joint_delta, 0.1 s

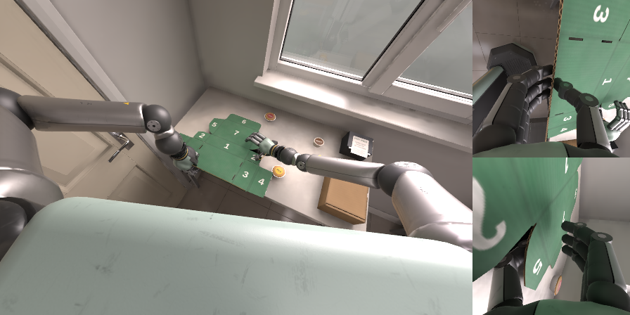R joints 53 34 -105 78 14 0 64, 612 -19 40, 55 71 -44, 27 35 90, 38, tips 0 -30 146, 23 25 147, 0 25 146, -23 25 146. L joints 83 56 -108 129 -68 -25 -40, 393 228 129, 13 -4 -99, 94 -32 14, 0, tips 0 10 144, 23 -4 146, 0 -4 146, -23 -4 146. Torso joints 894. Base. Head 7 61. Camera 120 8 753, 48 6 -88, 12 -99 0

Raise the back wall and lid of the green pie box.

R495497501493506505499501t500499500i500501499m500500500r500500500 L466519468502573428452500t500474484i500515492m500516492r500517491 B500500500
